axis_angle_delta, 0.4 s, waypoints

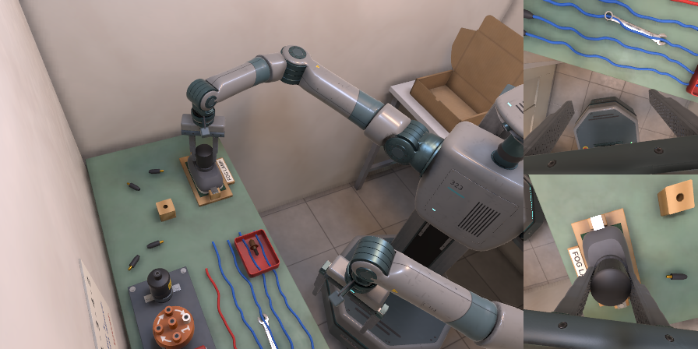R 440 -734 113, 1 0 -100, 65 -76 1, 55. L 588 -117 165, 0 0 -100, 0 -100 0, 128. Base. Camera 1034 -97 1096, -53 -36 -77, -64 76 9

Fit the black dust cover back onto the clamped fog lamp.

right position: 0.0 -0.1 -0.9; rotation: 1.00 0.05 -0.03 0.2; gripper: 4.5
left position: 0.1 -0.1 0.0; rotation: 0.67 0.75 -0.03 0.1
base: 0.0 0.0 0.0
